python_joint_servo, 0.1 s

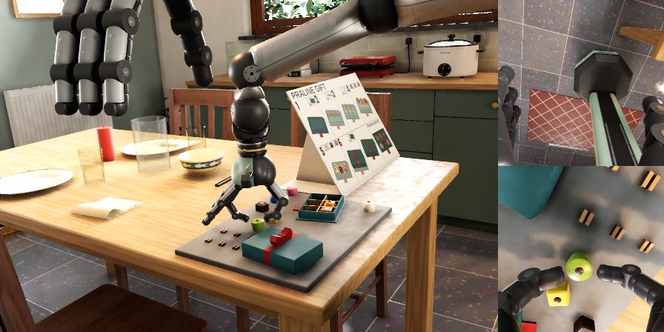R joints 85 36 -108 73 -68 2 108, 601 -278 31, 0 1 -100, 93 36 1, 30, tips 0 -25 129, 23 103 129, 0 23 130, -23 102 129. L joints -26 138 50 123 -73 41 -109, 424 237 388, 0 0 -100, 0 -100 0, 126, tips 0 76 145, 23 -74 147, 0 -74 147, -23 -74 147. Torso joints 724. Base. Camera 172 562 424, 44 -85 -28, -89 -44 -7
right.servo_j([1.478, 0.621, -1.886, 1.271, -1.184, 0.037, 1.877])
right.gripper.move(0.030)
right.move_thumb(0.000, -0.025, 0.129)
right.move_index(0.023, 0.103, 0.129)
right.move_middle(0.000, 0.023, 0.130)
right.move_ring(-0.023, 0.102, 0.129)
left.servo_j([-0.451, 2.417, 0.866, 2.145, -1.270, 0.718, -1.903])
left.gripper.move(0.126)
left.move_thumb(0.000, 0.076, 0.145)
left.move_index(0.023, -0.074, 0.147)
left.move_middle(0.000, -0.074, 0.147)
left.move_ring(-0.023, -0.074, 0.147)
torso.move(0.724)
base.move(0.000, 0.000, 0.000)

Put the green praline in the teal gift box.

right.servo_j([1.495, 0.619, -1.913, 1.279, -1.170, 0.052, 1.888])
right.gripper.move(0.029)
right.move_middle(0.000, 0.022, 0.131)
left.servo_j([-0.446, 2.419, 0.867, 2.141, -1.274, 0.725, -1.907])
torso.move(0.721)
